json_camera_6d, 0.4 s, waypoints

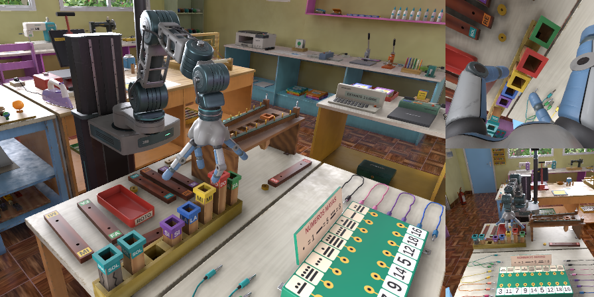R -42 61 873, -5 90 44, 52 40 -75, 61, tips 0 -40 157, 124 0 138, 0 40 158, -124 0 138. Base. Camera 642, 5 -90 -44
{"arm": {"position": [-0.042, 0.061, 0.873], "rotation": [0.853, -0.193, 0.486, 0.520, 0.401, -0.754], "gripper": 0.061, "thumb": [0.000, -0.040, 0.157], "index": [0.124, 0.000, 0.138], "middle": [0.000, 0.040, 0.158], "ring": [-0.124, 0.000, 0.138]}, "base": [0.000, 0.000, 0.000]}

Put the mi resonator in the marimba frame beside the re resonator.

{"arm": {"position": [-0.050, 0.079, 0.863], "rotation": [0.862, -0.185, 0.472, 0.505, 0.400, -0.765], "gripper": 0.060, "thumb": [0.000, -0.040, 0.158], "index": [0.123, 0.000, 0.139], "middle": [0.000, 0.040, 0.158], "ring": [-0.124, 0.000, 0.138]}, "base": [0.000, 0.000, 0.000]}
